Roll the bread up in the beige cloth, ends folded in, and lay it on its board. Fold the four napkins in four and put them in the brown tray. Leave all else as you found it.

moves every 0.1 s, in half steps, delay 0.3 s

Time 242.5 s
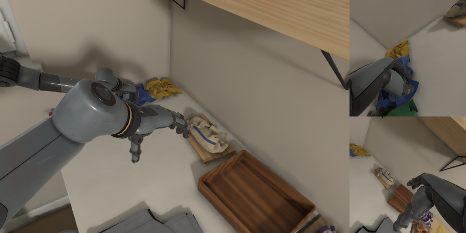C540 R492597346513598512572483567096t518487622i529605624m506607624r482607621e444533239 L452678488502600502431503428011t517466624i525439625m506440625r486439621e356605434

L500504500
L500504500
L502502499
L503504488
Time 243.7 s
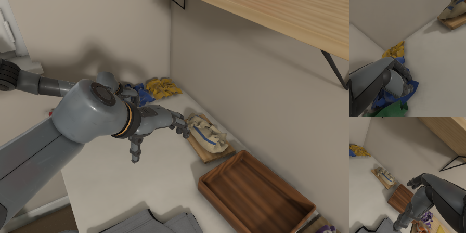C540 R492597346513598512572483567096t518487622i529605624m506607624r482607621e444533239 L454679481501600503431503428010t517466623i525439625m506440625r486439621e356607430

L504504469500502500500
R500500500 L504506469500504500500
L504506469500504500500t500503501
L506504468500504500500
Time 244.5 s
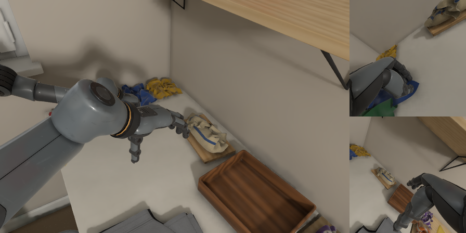C540 R492597346513598512572482567096t518487622i529605624m506607624r482607621e444533239 L457679468501600502427503431011t517466623i525439625m506440625r486439621e355609426

L504504469498504501500t501503501
L504506469
L505506466500502500500
L505506466500504500500
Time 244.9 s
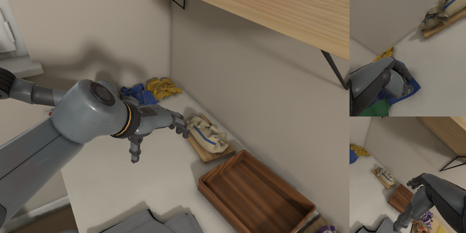C540 R492597346513598512572482567096t518487622i529605624m506607624r482607621e444533239 L458679461501600502426502433011t516467624i525439625m506440625r486439621e354610424

L504504469
L504504469499502498500t502502501
L506504468499504498500
L504504469
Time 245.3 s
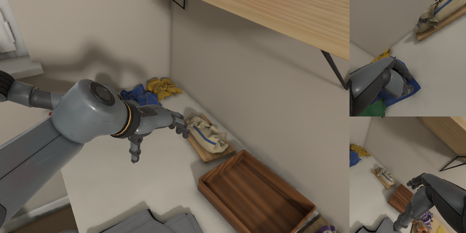C540 R492597346513598512572482567096t518487622i529605624m506607624r482607621e444533239 L459679455501600502424503435011t516467624i525439625m506440625r486439621e354611421

L504506469500504500500
L503504468
L503504468498502501500t500502500
L504504469498504501500
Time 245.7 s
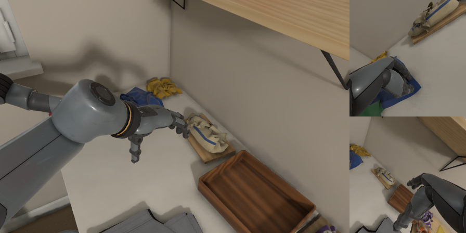C540 R492597346513598512572483567096t518487622i529605624m506607624r482607621e444533239 L460679448502600502423503437011t517467624i525439625m506440625r486439621e354612419

L505504471500504500500
L503504480
hold
hold
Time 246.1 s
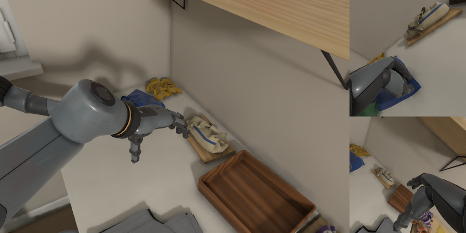C540 R492597346513598512572482567096t518487622i529605624m506607624r482607621e444533239 L461679442502600501421502439011t517467624i525439625m506440625r486439621e354613416

hold
L500504493t500501500
L503504478500502500500
L505504466500504500500
L505504464
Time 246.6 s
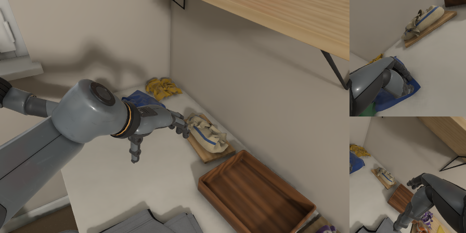C540 R492597346513598512572482567096t518487622i529605624m506607624r482607621e444533239 L462679439502600502420503439011t517467624i525439625m506440625r486439621e354613415

L504504462500504500500
L504504462t501502500
L505504464500504500500
L505504464
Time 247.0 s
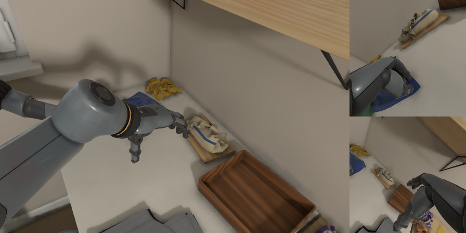C540 R492597346513598512572482567096t518487622i529605624m506607624r482607621e444533239 L463679433502600502419503441010t517466623i525439625m506440625r486439621e354614413

L504504462500504500500
L504504462t500499500i500502500m500501500r500505500
L504504462498504501500t500495499i500504499m500502499
L505504464t501491498i500506498m500503499r500505500
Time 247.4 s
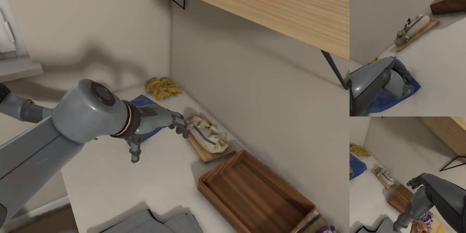C540 R492597346513598512572483567096t518487622i529605624m506607624r482607621e444533239 L464679426502600502418503443011t517467623i525439625m506440625r486439621e355615410

L503504465500504500500t501493498
L505504464t501497500i500501500r500502500
L505502464500504500500t500501501i500499501
L505502464t500503501i500498501
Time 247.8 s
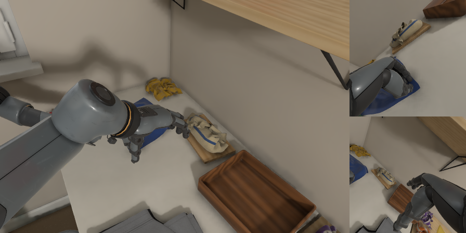C540 R492597346513598512572482567096t518487622i529605624m506607624r482607621e444533239 L465679418502600501416502445004t517462622i524443624m506441624r487444621e355615407

L505504464500502500500m500500501r500502500
L505504464500504500500t500503501
L505504464498504501500t500503501
L505504464498504501500t500503501
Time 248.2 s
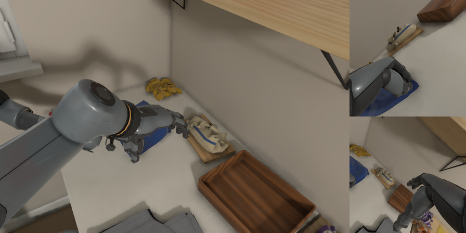C540 R492597346513598512572482567096t518487622i529605624m506607624r482607621e444533239 L466679410502600502415503448000t517460622i524444624m506443624r487446621e356616404

L505504464t500503501
L503504465500504500500
L505504464500504500500t500503501
L503504465
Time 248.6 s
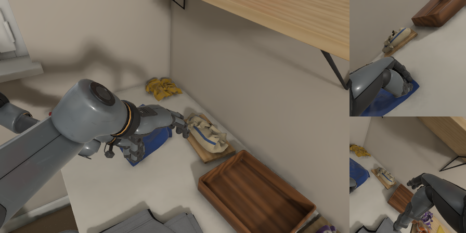C540 R492597346513598512572482567096t518487622i529605624m506607624r482607621e444533239 L468679402502600501414503450002t517462622i524443624m506443624r487448621e358616400

L503504465500504500500
L504504462
L504504472
L502504486
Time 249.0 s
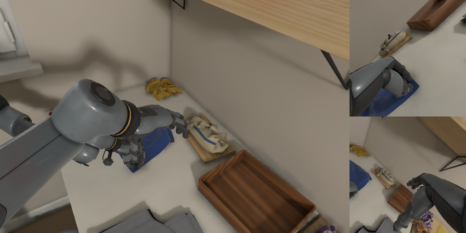C540 R492597346513598512572482567096t518487622i529605624m506607624r482607621e444533239 L469679394502600501412503452003t517463623i524443624m506443624r487448621e359616397

L499504496498502501500
hold
L498504501500500500500
hold
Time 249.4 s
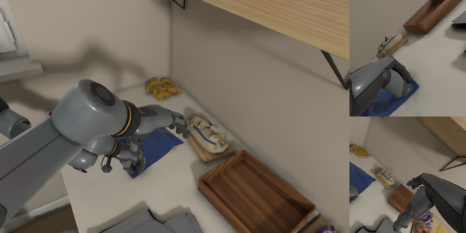C540 R492597346513598512572482567096t518487622i529605624m506607624r482607621e444533239 L470679388502600501412503453003t517463623i524443624m506443624r487448621e360616395

R498504501t499503501i500497501m500496500r500497500 L498502501
R493526513498502501500t499505501i500496501m500495500r500495500 L496484505e496498518
R483552528497502502500t500507502i500496501m500494501r501493500 L494464512e492498536
R480564533497504502500t500508501i500496500m500494500r500496500 L490460523t500503500i500497501m500497500r499494499e488498547
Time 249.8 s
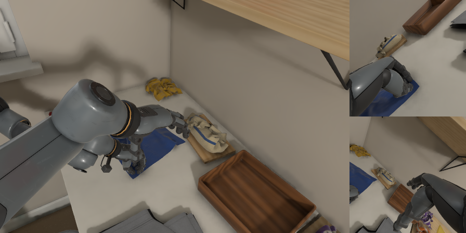C540 R492597346513598512572482567096t518487622i529605624m506607624r482607621e444533239 L470679388502600501411503454003t517463623i524443624m506443624r487448621e360616395

R478564534497504502500t500507500i500497499m500492500r501494500 L481470532500498500500t500502500e484496552
R479562531497502502500t500505500i500495498m500490500r501490500 L476478541r499493500e480494553
R477562530498502504500t500505500m500493500r501489500 L474484545500498500500i500499500e474494542
R477564530498502504500t500509500i499493499m500495500r501490500 L471488547
